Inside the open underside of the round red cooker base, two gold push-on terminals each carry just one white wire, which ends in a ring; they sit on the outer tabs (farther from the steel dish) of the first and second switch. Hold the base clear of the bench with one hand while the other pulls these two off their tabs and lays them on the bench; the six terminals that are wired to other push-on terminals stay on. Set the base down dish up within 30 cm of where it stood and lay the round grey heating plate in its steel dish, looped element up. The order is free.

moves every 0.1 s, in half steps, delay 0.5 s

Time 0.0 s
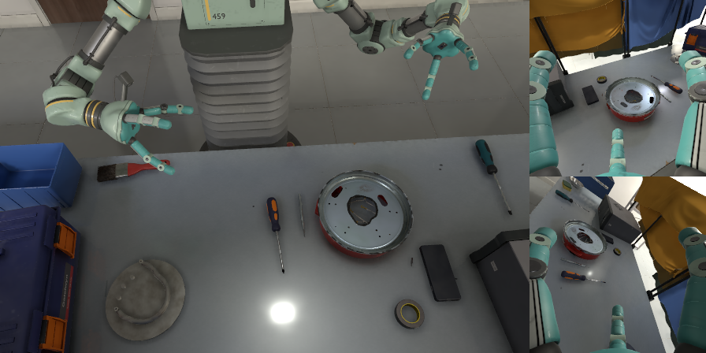C556 R449642372596516478480488403142t500418647i571541647m429541647e363667438 L600646422462511408415457530142t500582647i571459647m429459647e588687513

R499498502 L499498502
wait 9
Re489488501
Re472466502
Re461450505
Re459444504
Re463444503
Re466444502
Re471444499
Re475446499
Re480450498
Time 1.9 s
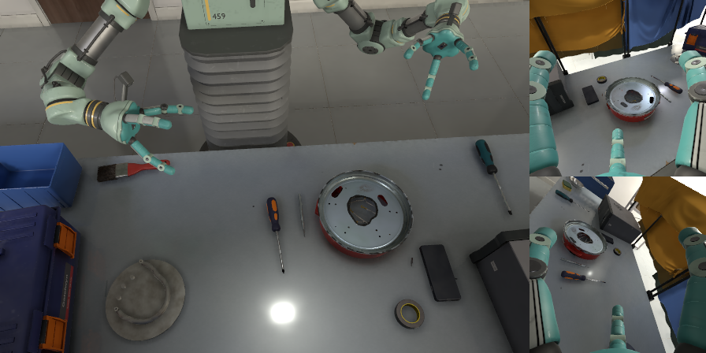C556 R449642372596516478480488403142t500418647i571541647m429541647e358663439 L600646422462511408415457530142t500582647i571459647m429459647e588687513

Re484452497
R497500501501504498500t500508500i493496500m507496500e487464500 L497498501502500501500t500495500i496503500m505503500
R494504498504508495500t500512500i490494500m510494500e489482507 L494502498504498501500
R494512494509518490500t500511500i490495500m510495500 L492510493510494503500t500495500i496502500m504502500
R491518489515530486500t500508499i491495499m509495499 L487518488515490505500t500497500i496502500m504502500
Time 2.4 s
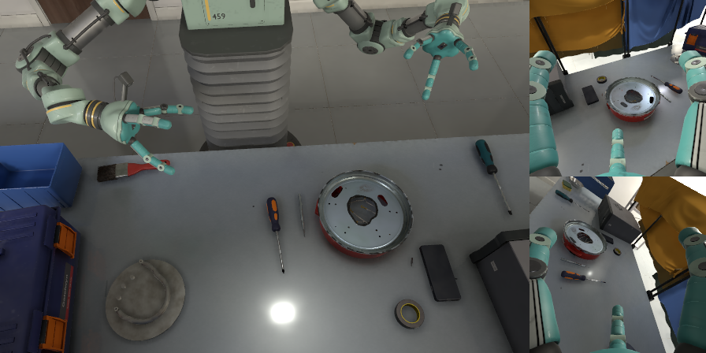C556 R449642372596516478480488403142t500418647i571541647m429541647e350647439 L600646422462511408415457530142t500582647i571459647m429459647e588687513

R491528482520540481500t500506500i491495500m509495500 L483524482523488507500t500497500
R488534477524550476500t500505500i491494500m509494500 L480530477527486506500t500500501i499500500m501500500
R486536477527552475500t500506500i490494500m510494500 L479532475529484507500t500490502i486508503m514508503
R488532479525550474500t500507500i490494500m510494500 L480532475527484506500t500498500i499500500m500500499
R486528479523550474500t500508500i490494500m510494500 L482532478527486508500t500492501i488507502m512507502
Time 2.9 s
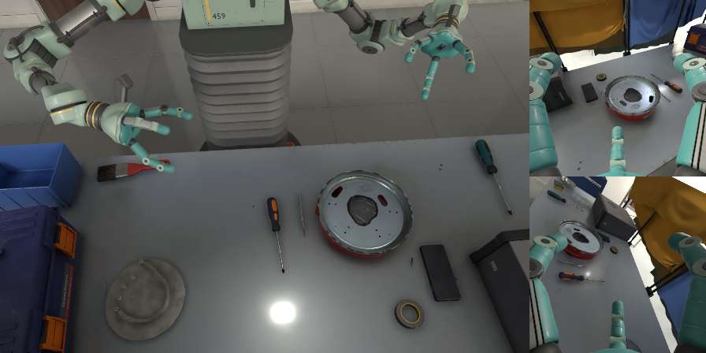C556 R448643371595513471472493404123t500431647i560535647m440535647e347643441 L599647420464514408415454526136t500576647i566462647m434462647e587687513

R487532475525552474500t500508500i490494500m510494500 L480532475529486509500t500504498i506497498m494497498
R485538472529556473500t500508500i490494500m510494500 L479536473531484509500
R486540471532558472500t500508500i489494500m510494500 L477536472531482508500m492496498
R484540472530560472500t500508500i489494500m511494500 L477536472531482508500e530480470
R485540472530560472500t500511500i489494500m511494500 L477534472531484509500
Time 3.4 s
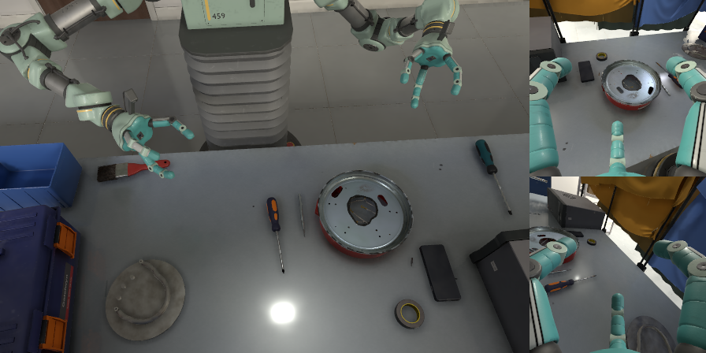C556 R445651364577505437437521425090t500442647i544525647m456525647e344636443 L595656414474534410416446503119t500569648i558467648m443467648e590684514

R486540471530558472500t500512500i489494500m511494500 L477536472531484509500
R486536471530558472500t500512500i489494500m511494500e565546447 L477536472532484510500
R486536471530558472500t500512500i489493500m511493500e572550449 L477536472533482508500
R487540469532558470500t500513500i489494500m511494500 L478536470533482508500
R483542466534556471500t500513499i494497499m506497499 L478536470531482508500
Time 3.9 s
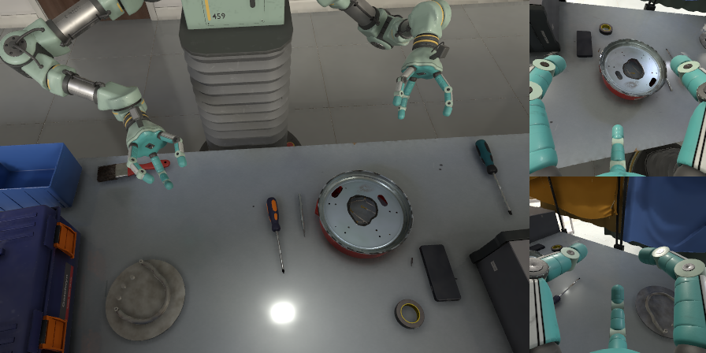C556 R441661357544509410420550466057t500455647i528516647m472516647e351640433 L590665407483554418421442479129t500573646i563464647m437464647e596680509

R481544461535552467500t500513500i496498499m504498499 L476536470531484509500
R478548457538548466500t500507500 L475536471531484509500
R477552453539544462500t500508496i486491492m514491492 L475536471531484509500e526454435
R476552451540542460500t500503500i499499500m501499500 L477536472531484509500e525450434
R477550451539538462500t500509497i491495495m509495495e549548492 L479534473531484509500e517454432
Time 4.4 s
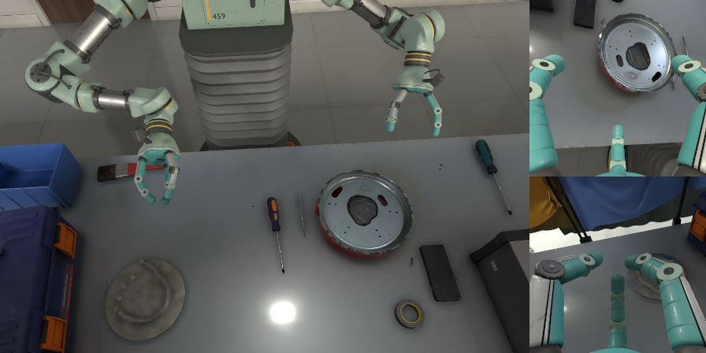C556 R437671349505527404431570516021t500476647i513508647m487508647e366649422 L585675400489573432430446453129t500573646i563464647m437464647e605671498

R477546453537536463500t500519490i480489484m521489484e565582506 L480532475529484509500e503474430
R474550454538536464500t500499501i504503502m496503502e587600510 L479532475529484507500e493484427
R471554453539538462500t500496503e600582502 L477536472529484507500e488488425
R472554454537538463500t500496503i506504504e601552491 L477534472529486509500e486486429
R475548459533534466500i503502502m497502502e591522482 L480530475525488508500e486486437
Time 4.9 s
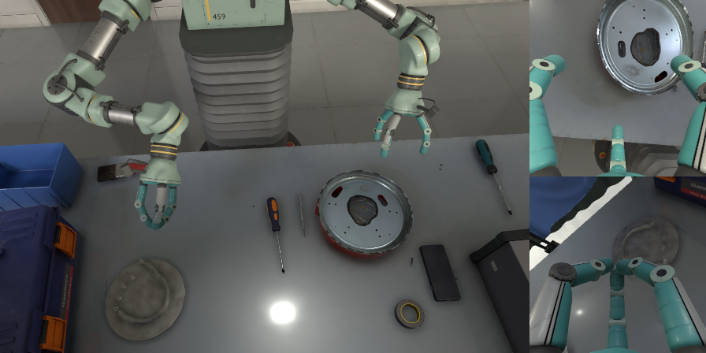C556 R432682339486554417462574555004t500486645i507504644m492504644e375651417 L581684394490585449441454434129t500573646i563464647m437464647e609663486

R483536467525526472500e575504479 L484522483519490506500e488490450
R488524479519520481500e560498481 L488514490513492504500e490492464
R491512489510512488500e540498487 L493506496508496502500e494496477
hold
hold
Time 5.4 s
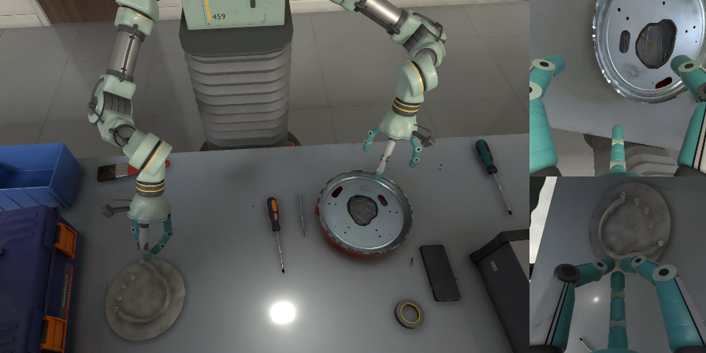C556 R427697327487583445506556583009t500487647i511506647m489506646e398669416 L576693387489595471454469417129t500573646i563464647m437464647e608657467

hold
hold
hold
hold
hold
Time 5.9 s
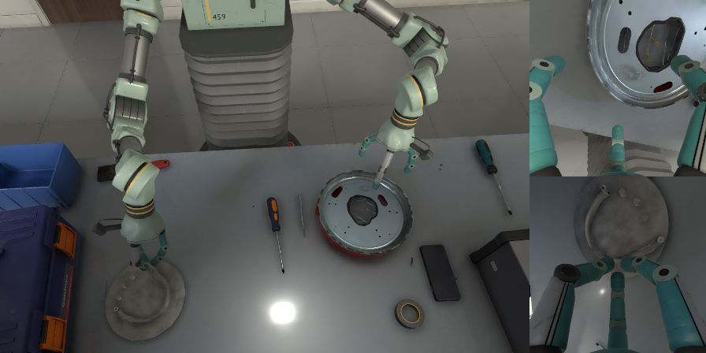C556 R425701324490588454519547586010t500487647i511506647m489506647e405669414 L575696386488597477457474413129t500573646i563464647m437464647e608656463

R497494503 L497494503
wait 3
R495508496e520504498 L497510501
R493522489502502501500e536506499 L494526498e495508496
R492544479e558508495 L492550493500498500500e491514495
R493560469503504499500e570500490 L489566488
R490572464503504499500e576490486 L488578486
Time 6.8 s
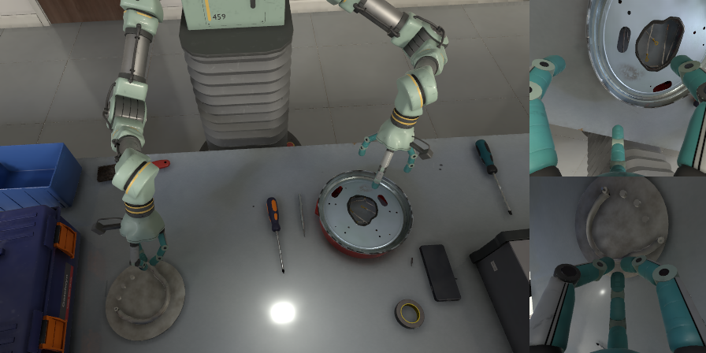C556 R425701324490588454519547586010t500487647i511506647m489506647e405669414 L575696386488597477457474414129t500573646i563464647m437464647e608656463

R490570465503506499500e572474478 L487578488
R493558475502504501500e558468476 L488562490499500497500
R496538484e540466479 L491542495t500493500i497502500m504502500e488520492
R499520496e524480489 L494520498t500492500i496502500e494506494
R502504507e518498497 Lt500494500i496502500m504502500
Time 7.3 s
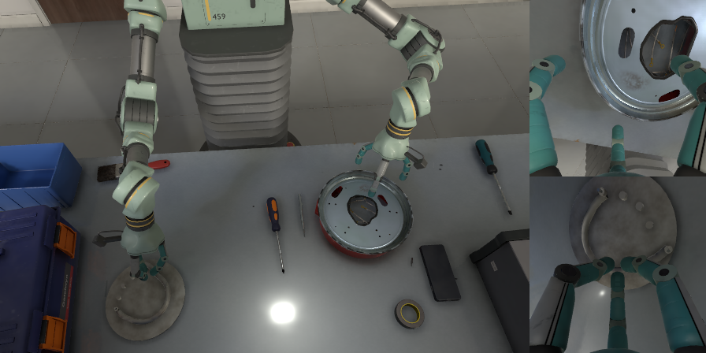C556 R423709319490589456521545587010t500487647i511506647m489506647e413670413 L573706384488597477458474413129t500573646i563464647m437464647e606658463

R509500524500500500500e517520512 Li496502500m504502500
R516500536e516538522 Li496502500m504503500
R524500549503500499500i500502500 Lt500499500i496502500m504503500
R533500563m498504501 Lt500498500i496502500m505503500
R540502573 Lt500497500i496502500m505502500
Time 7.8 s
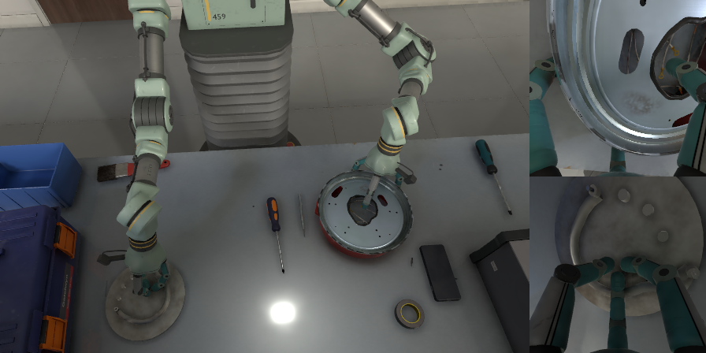C556 R423720314489590457523544587009t500487647i511505646m489506646e425666410 L572717382489597477457474413119t500566646i559466647m441466647e602664462

R542502580504500499500m495508503 Lt500497500i496502500m505502500
R544502581m495509504 Lt500497500i496503500m505503500
R544502581m495510504 Lt500497500i496503500m505503500
R546502581504500499500i500499500m495511504e506542548 Lt500496500i496503500m505503500
R545502583m495512505e503538545 Lt500496500i495502500m505503500
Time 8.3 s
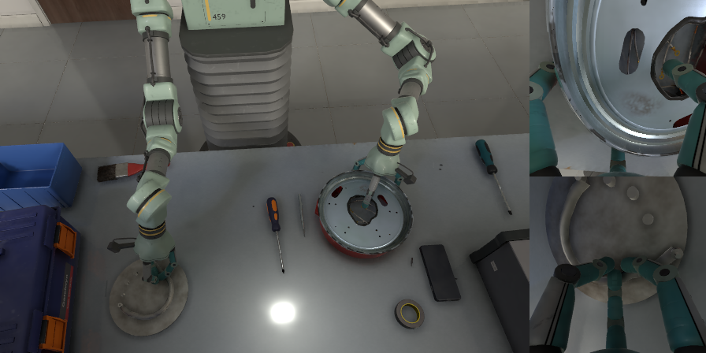C556 R428720325489590458523544587007t500487647i511507646m491500644e428678419 L572718382489597477457474413108t500563646i554469647m447470646e602665462

R545504583505500497500m494513505 Lt500496500i495502500m505503500
R545504583505500497500m494513505 Lt500496500i495502500m505503500
R545504583m494514504 Lt500496500i496503500m504503500
R545504583506500500500 Lt500496500i496503500m500500501
R545506583m494514504e495524536 Lt500496500i496503500m499500500
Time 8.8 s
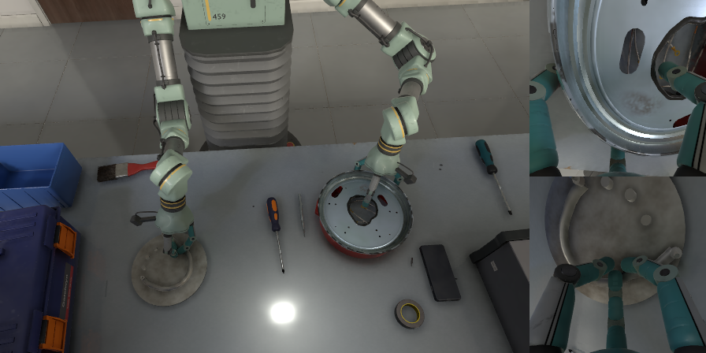C556 R438719342489591460523542588008t500487647i511506646m490503645e430689431 L572717382489597477457474413094t500558646i548473647m454474646e602665462

R546506581e477520526 Lt500495500i501500500
R541506576504498499500m493514504e476516522 Lt500495500i501500500
R536506568505498497500e488512519 Lt500484498i479512496m521512496
R526506552 Lt500468492i459524483m541523484
R520506538504500499500 Lt500456484i448532469m551530470
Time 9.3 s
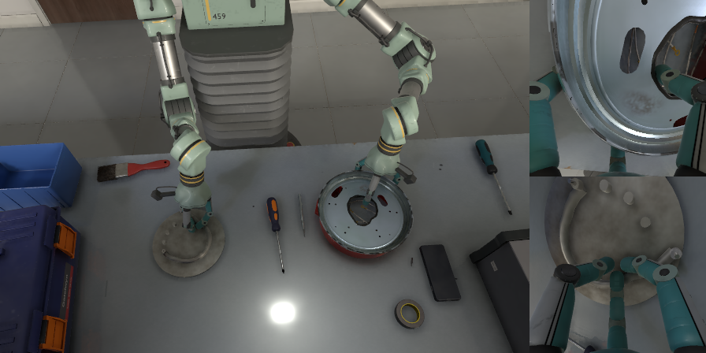C556 R447719358489592461524540588009t500487647i511506646m490505646e431695439 L572717382489597477457474413085t500552646i543475647m457475647e602665462

R511506524m493514504 Lt500455483i457532473m542531474
R506506514 Lt500454482i467534477m530534479
L498496499t500457484i481536483m524536480
Rm493514504 Li484537484m517537483
Rm492514505 Li485537484m516537484
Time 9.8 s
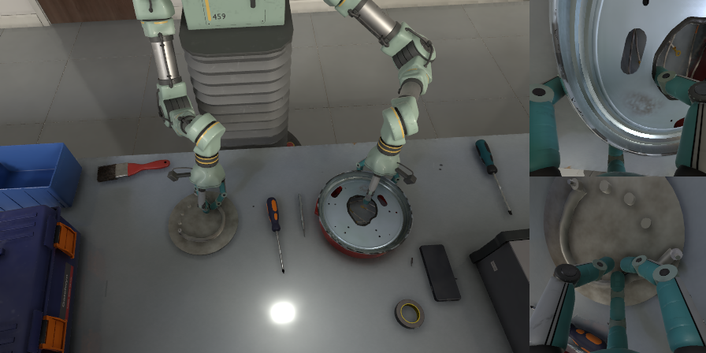C556 R455719372490592462524539589009t500487647i511506646m490506646e427699445 L572718382489597477458475413069t500549646i530475645m470475645e602665462

Li486537484m514537484
Rm492515505 Li488537485m513537485
Lt500455484i489538485m512537485
L497496501i490538485m510538485
Li491539486m509539486
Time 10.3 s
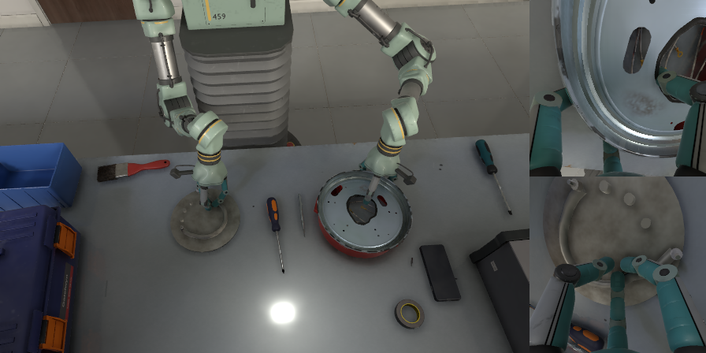C556 R456719373490592463524538589009t500487647i511506646m490506646e427699445 L572718382490597478457476413057t500550646i516475642m483475642e602664461

Rm492514504 Li493539486m508539486
hold
hold
hold
Rm491514504
hold
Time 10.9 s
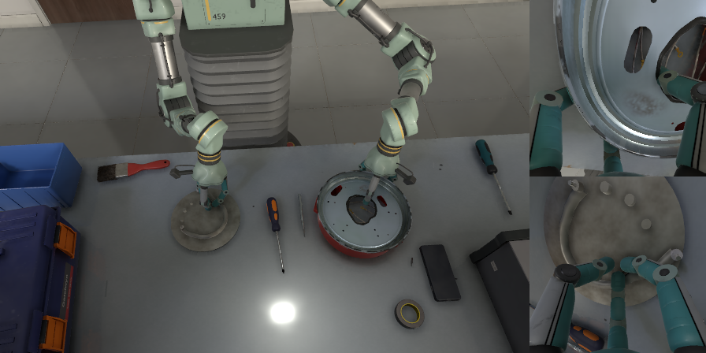C556 R456719373490592463524538589010t500487647i511506646m489507647e427699445 L572717382490597478457476413057t500550646i517476642m483475643e602664461

Re490498497
Re471492485
Re455486476
Rm491513504e453484471
R500504506t500497500i503502500m488514504e458482472 L499492502
R500498506m487514504e472486477 L499482502494500505500m507540486
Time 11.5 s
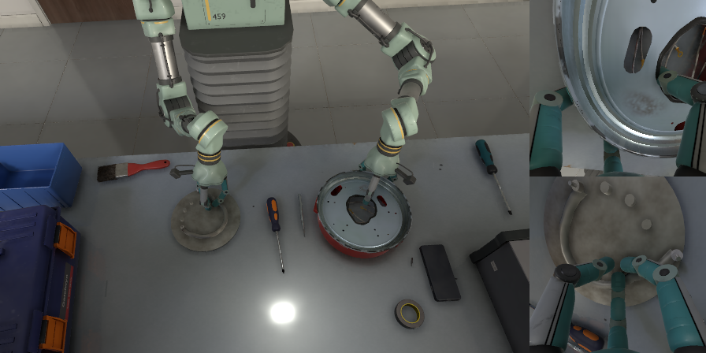C556 R456719373490592463524538589010t500487647i511506646m489507646e426699445 L572717382490597478457476413057t500550645i517476642m483475643e602664461

R499486504m487514504e480482475 L500466500493502508500
R500468500e479474466 L498444499490504514500
R498444493499498496500e476464455 L494426500486506519500
R499420483497498489500m498501501 L480416498482508526500
R501406475497498482500m506491498 L462420494478510531500
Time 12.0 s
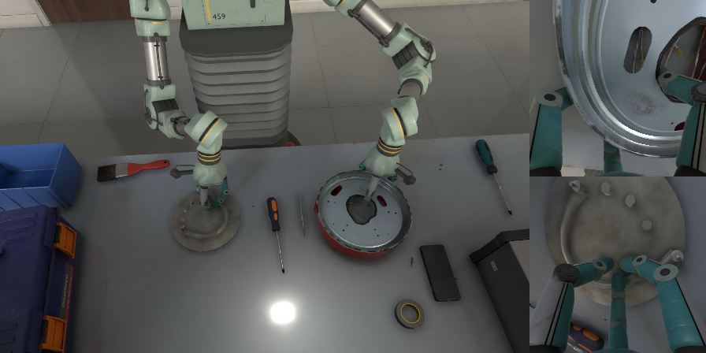C556 R456719373490592463524538589015t500485647i513507646m487510647e416695438 L572717382489597478457476413057t500550645i517475643m483475643e602664461

R510394468496498474500m509488497 L440432490474514538500
R514388462493498469500 L421448484472516542500
R519382458492498464500m504495498 L405460481471516546500
R522380457491498462500 L394466478471516547500
R522380457492498460500m501499499 L390470476468516549500e438580498
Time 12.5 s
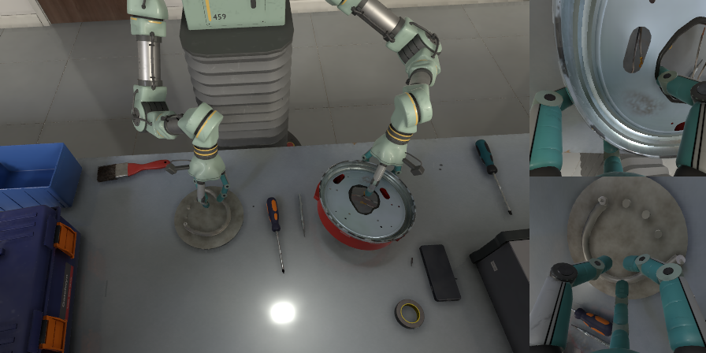C556 R457706370496593462525537589024t500484647i514508646m478518650e411687429 L568703381473592470458461418057t500549645i517475643m483475643e606661465

R522380457492498460500 L390472476468518549500e427584492
R520380456491498462500 L390472476468518549500
R523384459491498462500 L390474476470518549500
R527392460490498464500 L390474476470516549500
R534406464492498466500 L388472476469516547500
